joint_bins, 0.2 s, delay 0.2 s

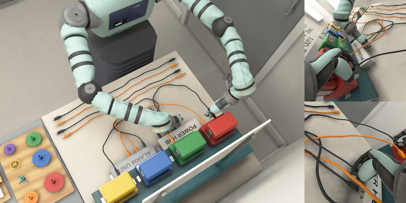R joints 84 35 -73 64 129 -69 -33, 577 -36 19, 1 -4 -100, 3 100 -4, 0, tips 16 32 90, 16 44 93, 6 38 53. L joints 88 36 -58 47 136 -90 -31, 635 103 121, 0 0 -100, -13 99 0, 0, tips 16 -32 90, 16 -44 93, 6 -38 52. Torso joints 218. Base. Camera 878 -435 1290, -32 27 -91, 51 86 8

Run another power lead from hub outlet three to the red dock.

128 131 127 135 126 130 131 0 128 128 128 128 128 128 128 128 128 126 132 128 138 127 131 132 1 128 128 128 128 128 128 128 128 128 128 128 128 128
